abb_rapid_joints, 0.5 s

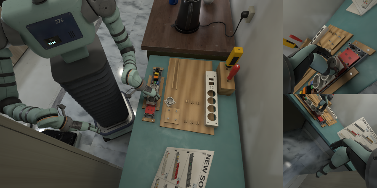R joints 34 29 -38 101 75 -82 12, 439 -51 109, 0 0 -100, 47 88 0, 81, tips 13 -10 103, 18 89 104, 3 90 105. L joints 3 11 -9 115 19 -122 103, 388 301 59, 0 0 -100, -56 -83 0, 36, tips 13 -15 104, 18 -62 105, 4 -63 105. Torso joints 370. Base. Camera 769 163 819, -50 12 -86, 38 92 -9
T_ROB_R: MoveAbsJ [34.3,28.5,-38.1,101.2,74.7,-82.0,12.4], vmax, fine, tool0;
T_ROB_R: g_MoveTo 80.6;
T_ROB_R: Set_thumb [12.6,-10.4,103.3];
T_ROB_R: Set_index [17.8,89.0,104.3];
T_ROB_R: Set_middle [3.4,89.6,105.3];
T_ROB_L: MoveAbsJ [3.2,11.1,-9.1,114.7,19.3,-121.8,102.9], vmax, fine, tool0;
T_ROB_L: g_MoveTo 35.6;
T_ROB_L: Set_thumb [13.0,-14.7,104.5];
T_ROB_L: Set_index [17.9,-62.4,105.2];
T_ROB_L: Set_middle [3.8,-63.5,105.4];
Set_torso [370.0];
Set_base [0.0,0.0,0.0];

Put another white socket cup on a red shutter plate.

T_ROB_R: MoveAbsJ [34.3,28.5,-38.1,101.3,74.7,-82.0,12.4], vmax, fine, tool0;
T_ROB_R: Set_thumb [12.6,-10.3,103.3];
T_ROB_L: MoveAbsJ [3.4,12.8,-11.1,113.7,19.5,-121.8,105.6], vmax, fine, tool0;
T_ROB_L: g_MoveTo 20.6;
T_ROB_L: Set_thumb [14.2,-31.1,101.4];
T_ROB_L: Set_index [17.4,-52.6,103.1];
T_ROB_L: Set_middle [4.1,-57.4,104.0];
